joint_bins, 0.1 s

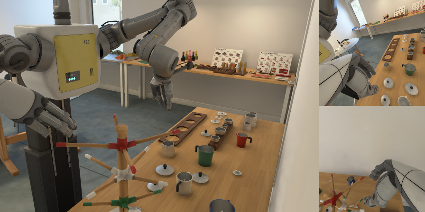R joints -20 80 30 111 -70 56 -155, 464 -402 492, 5 64 -77, 100 -9 -1, 58, tips 13 14 134, 26 88 136, 7 88 135, -11 43 71. L joints 109 32 -98 109 128 -97 -128, 491 78 399, 13 16 -98, 77 -64 0, 30, tips 15 -28 134, 26 -74 135, 7 -74 135, -11 -44 72. Torso joints 903. Base. Camera 905 -744 727, -45 83 -34, 87 48 2

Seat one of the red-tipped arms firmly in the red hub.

128 128 128 128 128 128 128 144 128 128 128 128 128 128 128 128 128 128 128 128 127 122 129 119 128 125 126 74 128 128 128 128 128 128 128 128 128 128 128 128 128 128 128 128
